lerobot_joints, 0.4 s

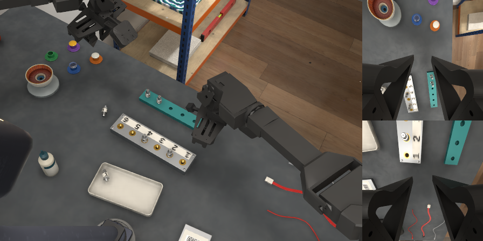R joints 58 18 85 0 76 147, 298 -93 123, 1 1 -100, 100 2 1, 33. L joints 38 8 87 -11 87 -69, 394 261 189, 9 17 -98, 96 -29 3, 30. Camera -163 -172 882, 52 17 -84, 41 -91 8
{"right_j1.pos": 57.9, "right_j2.pos": 18.3, "right_j3.pos": 84.6, "right_j4.pos": -0.4, "right_j5.pos": 76.3, "right_j6.pos": 147.0, "right_grip.pos": 50, "left_j1.pos": 37.6, "left_j2.pos": 7.9, "left_j3.pos": 87.4, "left_j4.pos": -10.9, "left_j5.pos": 86.8, "left_j6.pos": -68.6, "left_grip.pos": 45}

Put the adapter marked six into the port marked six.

{"right_j1.pos": 48.0, "right_j2.pos": 10.4, "right_j3.pos": 88.0, "right_j4.pos": -0.3, "right_j5.pos": 81.2, "right_j6.pos": 125.6, "right_grip.pos": 50, "left_j1.pos": 44.6, "left_j2.pos": 7.9, "left_j3.pos": 94.1, "left_j4.pos": -19.5, "left_j5.pos": 82.7, "left_j6.pos": -28.9, "left_grip.pos": 45}
